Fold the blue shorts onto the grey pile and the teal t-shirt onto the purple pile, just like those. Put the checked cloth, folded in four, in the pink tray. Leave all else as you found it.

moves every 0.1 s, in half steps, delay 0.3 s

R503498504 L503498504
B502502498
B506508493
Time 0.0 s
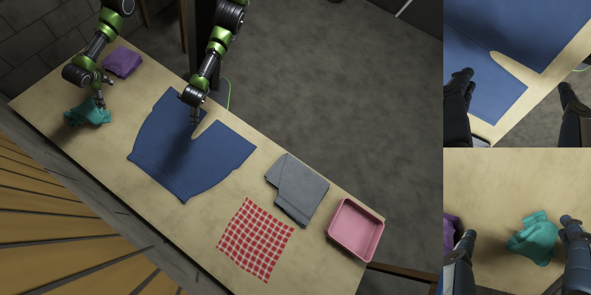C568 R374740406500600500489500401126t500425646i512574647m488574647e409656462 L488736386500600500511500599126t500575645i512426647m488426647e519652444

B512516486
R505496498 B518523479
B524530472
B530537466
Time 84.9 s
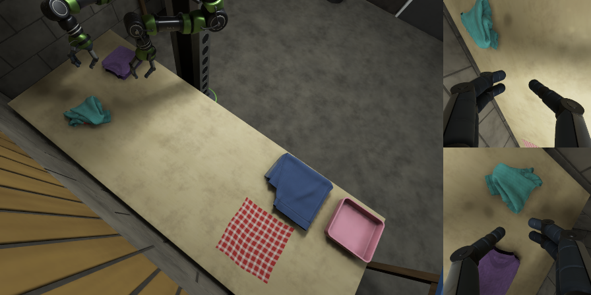C568 R351717428476593473403477505036t500473646i512526646m488526647e390674518 L418722423464585462580549535036t500527645i512474647m488474647e504672471

R460484430502536481500 L490484473494524493500
R461486428504536482500 L489486473495526491500
R463488423506536483500 L486486469494528489500
R465492419508538484500 L487486467493530486500
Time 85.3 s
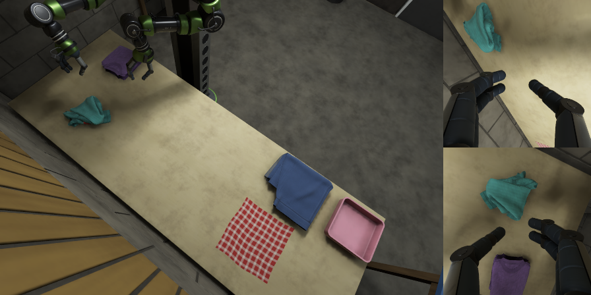C568 R344715416482596479404488526036t500473646i512526646m488526647e381671505 L416719418462585465585547522036t500527645i512474647m488474647e500673470

R465492415508538484500 L485484466492532485500
R466492418507536486500 L487484467493534486500
R471492431505530489500 L489486473494528489500
R478494448504524491500 L492490479495522491500
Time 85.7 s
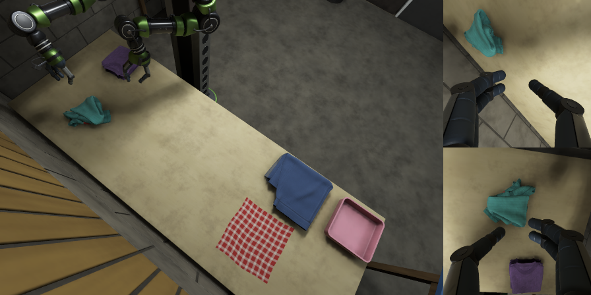C568 R338713401489599487412496547036t500473646i512526646m488526647e373664491 L413717413462587469591541504036t500527645i512474647m488474647e495674468

R489496473 L496492489
R496496489 L499496497497506496500
L502498501498502499500
hold
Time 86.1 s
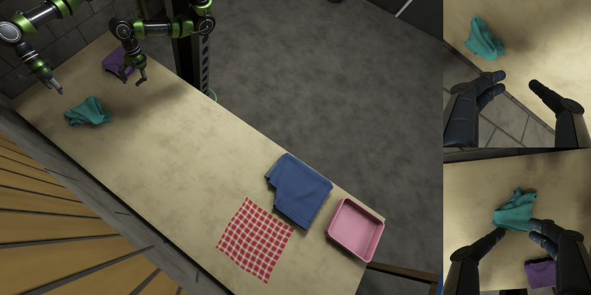C568 R333713391494600492420500560036t500473646i512526646m488526647e367656481 L411715408463589472593535490036t500527645i512474647m488474647e491674466

hold
R501500503
R501508503e499506497 L500508500e496508498
R501520503e499520497 L499520502e496522498
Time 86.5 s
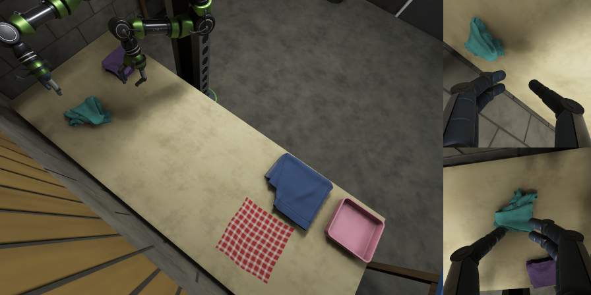C568 R333712391494599492421500561036t500473646i512526646m488526647e367656480 L411715408463589472593535489036t500527645i512474647m488474647e491674466

R501536503e499536497 L501538503e498538499
R501552503e499546497 L501552503e498548499
R502560501e499548497 L502562501e500552500
R502558501e499548497 L502558501e498552499
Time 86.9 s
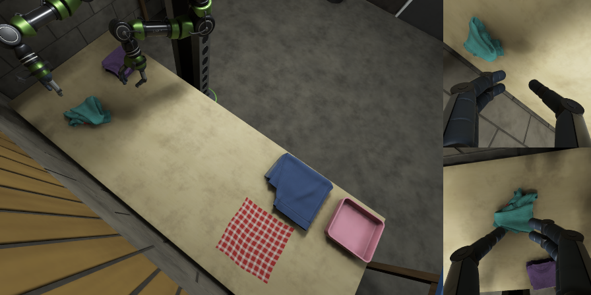C568 R333716391494599492420500561036t500473646i512526646m488526647e367659480 L411719408463589472593535489036t500527645i512474647m488474647e490677466

R502554501e499548497 L502554501e498550499
R501548503e499548497 L501548503e498550499
R501546503e499548497 L501546503e498550499
R501544503e499548497 L501546503e498550499
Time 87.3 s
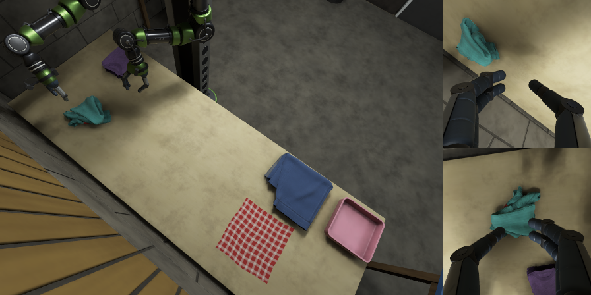C568 R333727391494599492421500561036t500473646i512526646m488526647e367668480 L411729408463589472593535489036t500527645i512474647m488474647e491687466

R502546501e499548497 L501548503e498550499
R502548501e499548497 L502548501e498550499
R502542501e499548497 L502542501e496550498
R501530503e499542497 L502530501e495546497
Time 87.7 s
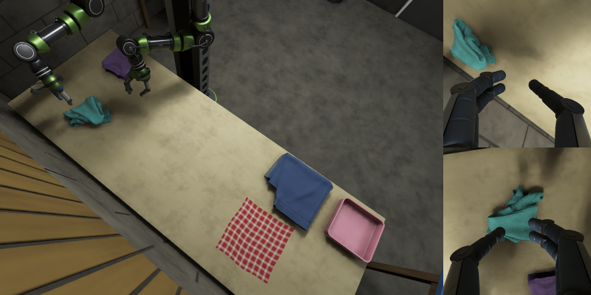C568 R333735391494599492420500561036t500473646i512526646m488526647e367677480 L411738408463589472593535489036t500527645i512474647m488474647e491695466

hold
hold
hold
hold
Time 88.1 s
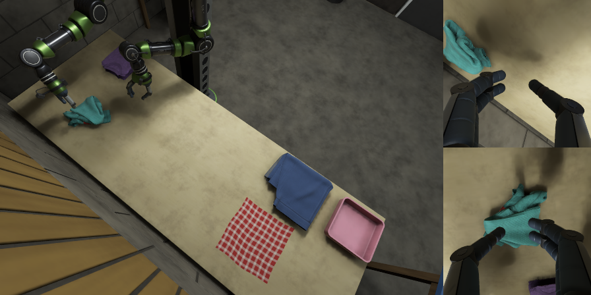C568 R333741391494599492420500561036t500473646i512526646m488526647e367685480 L411744408463589472593535489036t500527645i512474647m488474647e491703466

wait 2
R493498506498502495500t500503500i500499500m500499500
R485498513494504489500t500507498i500495499m500495499
R474498523490508480500t500503500i500497500m500497500
R468500529488510474500t500506498i500496499m500495499
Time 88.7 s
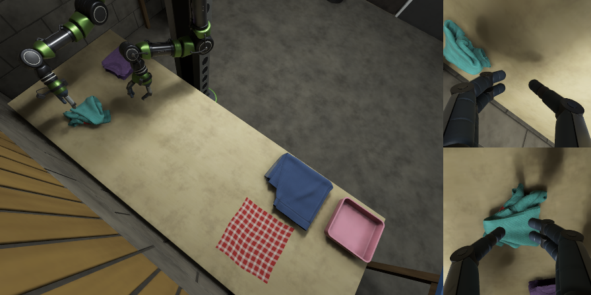C568 R333741391494599492421501561035t500473646i512526646m488526647e367685481 L411744408463589472593535489036t500527645i512474647m488474647e490703466

R462500533486510469500t500513495i500490497m500490497
R461500535486510469500t500502500i500499500m500499500
R461500535484510468500t500506499i500495499m500495499
R464502534483510470500t500493503i500504502m500504502
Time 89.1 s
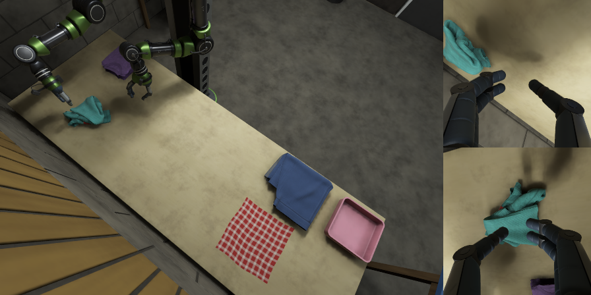C568 R328741395508599485425516564021t500482643i512520645m488519645e362685484 L411744408463589472593535489036t500527645i512474647m488474647e491703466

R467510533481512471500
R469518532477512474500
R472526536475512477500
R474528536474512479500
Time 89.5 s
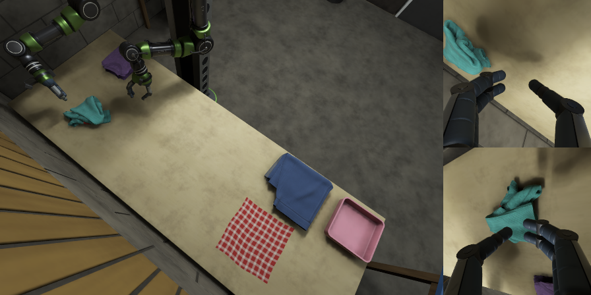C568 R321742400525593474434536566022t500481645i512519646m488519646e356684488 L411744408463589472593535489036t500527645i512474647m488474647e491703466

R475528535474512479500
R476528533475512477500
R480522528478510481500
R485516522484508486500
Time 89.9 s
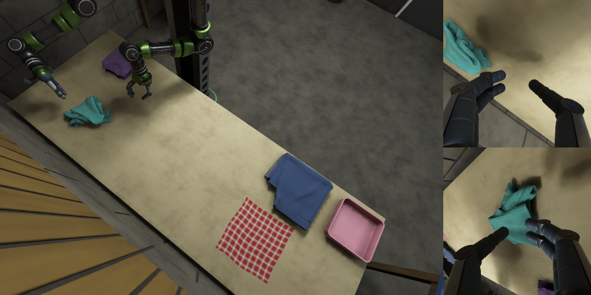C568 R317747406535584458445555564025t500478645i512521646m488521647e352685493 L411744408463589472593535489036t500527645i512474647m488474647e491703466

R493510514490504493500
L502498501
hold
hold
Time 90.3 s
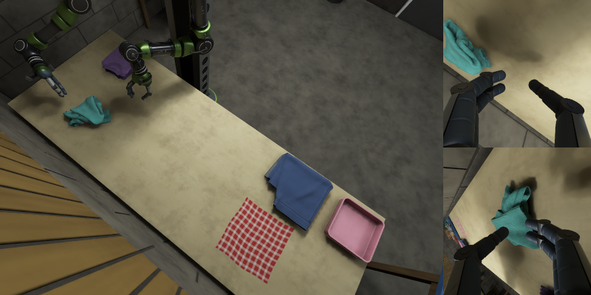C568 R313750410541575447455566559025t500478645i512521646m488521647e347682494 L411744408463589472593535489036t500527645i512474647m488474647e490703466

hold
hold
hold
R504496502
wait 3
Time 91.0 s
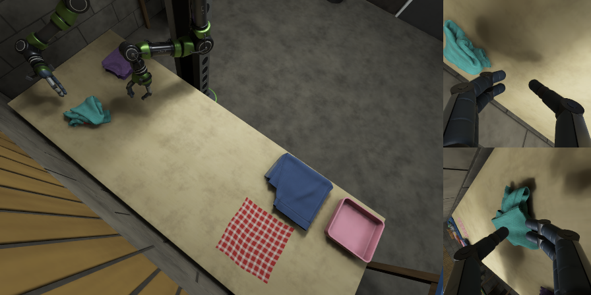C568 R313750410541574447455567559025t500478645i512521646m488521647e346682494 L411744408463589472593535489036t500527645i512474647m488474647e490703466

L502500501
R502508501e499508497 L502510501e498510499
R502524501e499526497 L502526501e498528499
R502544501e497540496 L502544501e498544499
R502554501e495546496 L502554501e498552499
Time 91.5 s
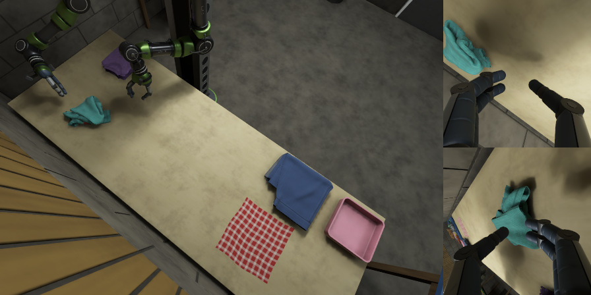C568 R313750410541574447455567559025t500478645i512521646m488521647e347682495 L411744408463589472593535489036t500527645i512474647m488474647e490703466

R502556501e495546496 L502556501e500552500
R504548502e500550500 L502550501e498552499
R504532502e504544502 L504534502e498542499
hold
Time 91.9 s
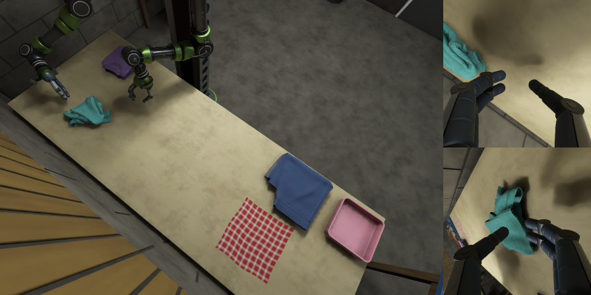C568 R313759410541574447455567559025t500478645i512521646m488521647e346690494 L411753408463589472593535489036t500527645i512474647m488474647e490712466

hold
R502498501 L502500501
hold
hold
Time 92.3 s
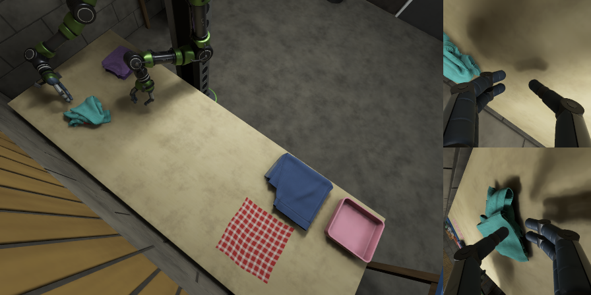C568 R314764410541574447455567559025t500478645i512521646m488521647e347696495 L411757408463589472593535489036t500527645i512474647m488474647e491717466

hold
L493498497497494505500t500498500i500502500m500502500
L485496491497486512500t500492498i500506499m500506499
L471494482494476517500t500497499i500503499m500503499
L463492476493470523500t500491497i500508498m500508498
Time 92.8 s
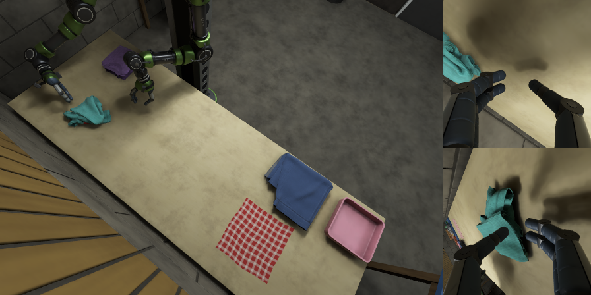C568 R313764410541574447455567559025t500478645i512521646m488521647e347696495 L411758408463589472593535489036t500527645i512474647m488474647e490717466

L456492472492466527500t500502501i500499500m500499500
L456490472491464529500i500498501m500498501
L457490473493464528500
L459490474495464529500
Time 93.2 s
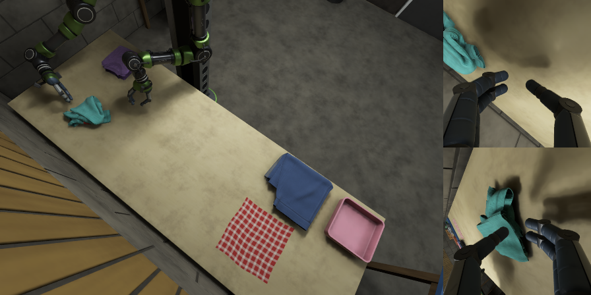C568 R314764410541574447455567559025t500478645i512521646m488521647e347696495 L405757404459583463589545501023t500520643i512480645m488480645e488717465

L459490474498464528500
L461492475498462528500
L462490478498462528500
L467492480501462527500
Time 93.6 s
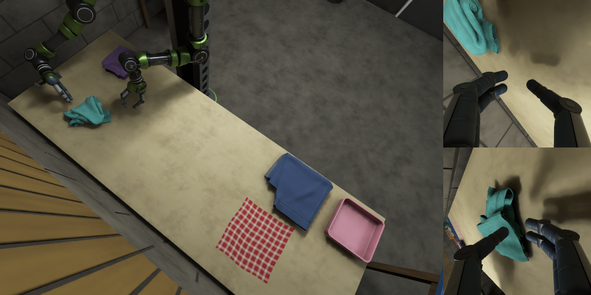C568 R313764410541574447455567559025t500478645i512521646m488521647e347696495 L397755399455574450578559518030t500524645i512477647m488477647e484717463

L469492481501462527500
L471492482503462526500
L472494485503462526500
L474494485506462525500
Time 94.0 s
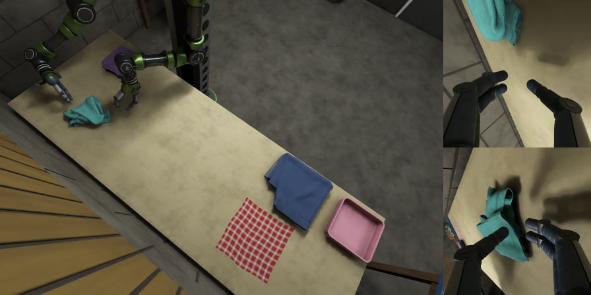C568 R313764410541574447455567559025t500478645i512521646m488521647e347696495 L391754395456567440564570532030t500524645i512477647m488477647e481717461

L477496487506462525500
L479496488508462526500
L480498491509462524500
L481498493509462522500
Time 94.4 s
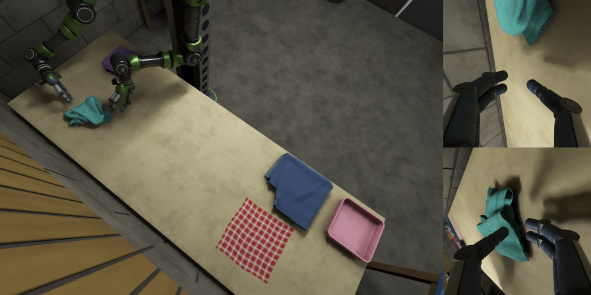C568 R313764410541574447455567559025t500478645i512521646m488521647e347696495 L385752392463562431540578548030t500524645i512477647m488477647e476717459

L480500495511460523500
L479500497511460523500
L482502500513462524500
L481502502514462522500
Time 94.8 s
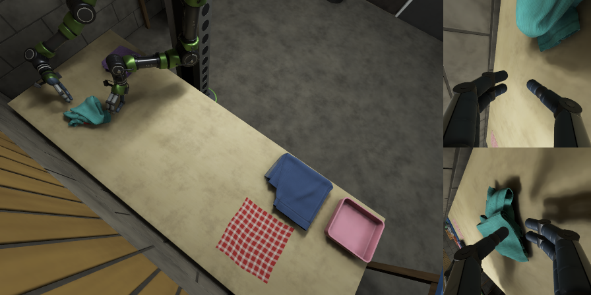C568 R313764410541574447455567559025t500478645i512521646m488521647e347696495 L381752390471561426516579559030t500524645i512477647m488477647e472716457

L482504505515462520500
L481504507515462520500
L483504508517462521500
L484506510517462519500
